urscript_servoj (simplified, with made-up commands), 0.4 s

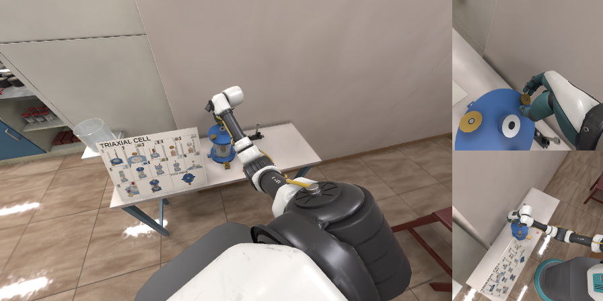R joints 34 21 84 16 -82 4, 589 -388 193, -1 -1 -100, 99 -13 -1, 32, tips 15 24 124, 24 70 125, 7 70 125, -9 40 63, -21 39 57. Torso joints 416. Base. Head -35 50. Camera 58 -49 714, 52 -37 -77, -58 -81 0
servoj([0.6016, 0.3668, 1.4634, 0.2786, -1.4309, 0.0667])
rq_move(171)
set_thumb([0.015, 0.024, 0.124])
set_index([0.024, 0.070, 0.125])
set_middle([0.007, 0.070, 0.125])
set_ring([-0.009, 0.040, 0.063])
set_little([-0.021, 0.039, 0.057])
set_torso([0.416])
set_base([0.000, 0.000, 0.0000])
set_head([-0.6182, 0.8687])

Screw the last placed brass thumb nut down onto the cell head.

servoj([0.6795, 0.4821, 1.3396, 0.7324, -1.4716, -0.5023])
rq_move(194)
set_thumb([0.015, 0.031, 0.123])
set_index([0.024, 0.065, 0.125])
set_middle([0.007, 0.066, 0.125])
set_ring([-0.010, 0.040, 0.066])
set_little([-0.022, 0.039, 0.059])
